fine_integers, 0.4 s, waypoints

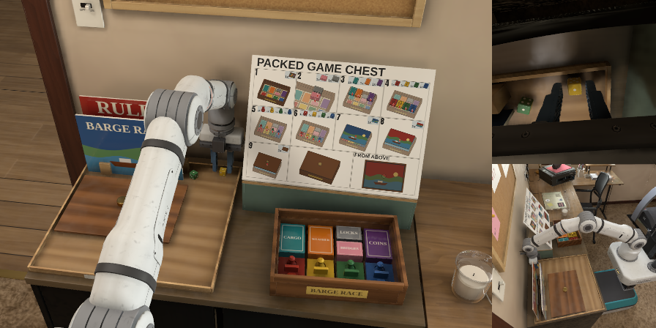R 744 -43 31, -7 0 -100, -4 -100 0, 30. Base. Camera -395 -282 1007, 76 12 -64, 15 -99 0
74433,-4330,3120,31386,-568,-1143,2983,0,0,0

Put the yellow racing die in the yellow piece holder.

74432,-4347,3047,31421,-565,-1100,0,-1,6,0
